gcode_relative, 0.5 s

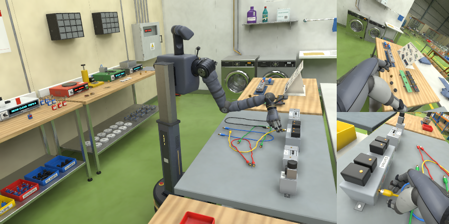R 216 -699 55, 14 -39 -91, -96 -28 -3, 19, tips 13 31 124, 23 65 126, 4 66 126, -10 43 56, -22 42 51. L 480 4 386, 38 -81 -45, -91 -42 -2, 96, tips 15 12 123, 21 -106 124, 4 -106 125, -13 -107 122, -28 -104 102. Base. Camera -1371 -1365 778, 64 69 -33, 71 -70 -8

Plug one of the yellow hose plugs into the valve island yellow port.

T1 G91 G1 X-5.7 Y14.2 Z-3.9 A-31.5 B-7.1 C5.6 S21.0
T1 M100 (thumb) 1.9 -2.0 1.0
T1 M100 (middle) 2.1 0.1 0.3
T1 M100 (ring) 0.3 -2.8 10.0
T1 M100 (little) 0.1 -1.8 6.8
